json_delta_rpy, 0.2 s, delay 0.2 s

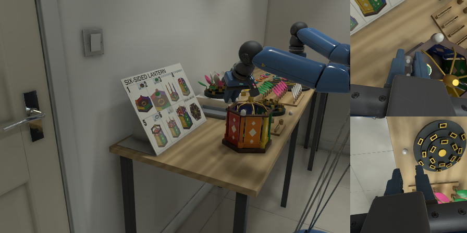R 339 -371 191, 0 1 -100, 100 8 0, 24. L 480 96 188, 41 -41 -82, -70 -71 0, 17. Base. Camera 126 1092 489, 48 -81 -34, -86 -51 0

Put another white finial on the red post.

{"left": {"position": {"x": 1.0, "y": 1.2, "z": -8.4}, "grip": 0.00}}
